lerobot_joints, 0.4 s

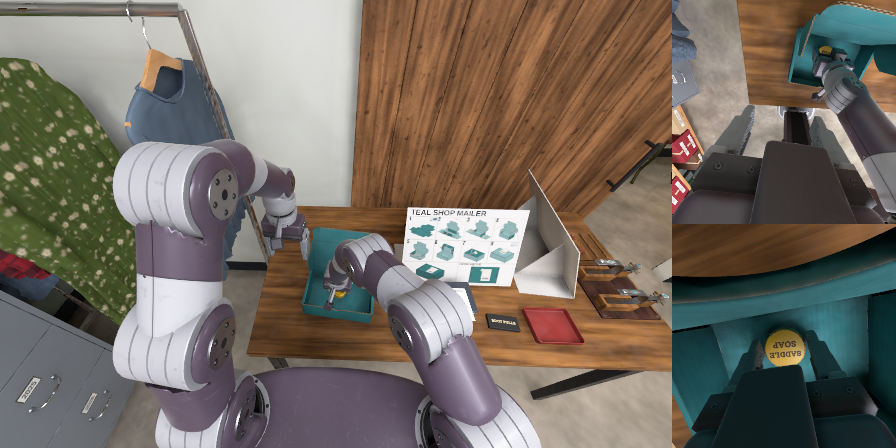R joints -31 61 35 62 -48 12 82, 489 29 24, 28 -2 -96, -8 -100 -1, 63. L joints -5 18 10 107 0 48 0, 420 160 340, -5 1 -100, -9 -100 0, 80. Torso joints 829. Base. Camera 22 7 904, 67 5 -74, 7 -100 0
{"right_j1.pos": -31.2, "right_j2.pos": 61.1, "right_j3.pos": 35.2, "right_j4.pos": 61.7, "right_j5.pos": -47.8, "right_j6.pos": 12.5, "right_j7.pos": 82.1, "right_grip.pos": 67, "left_j1.pos": -4.9, "left_j2.pos": 17.6, "left_j3.pos": 9.7, "left_j4.pos": 107.0, "left_j5.pos": -0.3, "left_j6.pos": 48.3, "left_j7.pos": -0.2, "left_grip.pos": 85, "t1.pos": 829.3, "forward.pos": 0.0, "left.pos": 0.0, "turn_left.pos": 0.0}

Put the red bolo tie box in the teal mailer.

{"right_j1.pos": -31.0, "right_j2.pos": 60.9, "right_j3.pos": 35.5, "right_j4.pos": 61.6, "right_j5.pos": -48.1, "right_j6.pos": 12.4, "right_j7.pos": 82.2, "right_grip.pos": 67, "left_j1.pos": -4.9, "left_j2.pos": 17.7, "left_j3.pos": 9.7, "left_j4.pos": 107.0, "left_j5.pos": -0.2, "left_j6.pos": 48.3, "left_j7.pos": -0.2, "left_grip.pos": 85, "t1.pos": 829.2, "forward.pos": -0.1, "left.pos": 0.2, "turn_left.pos": 0.0}
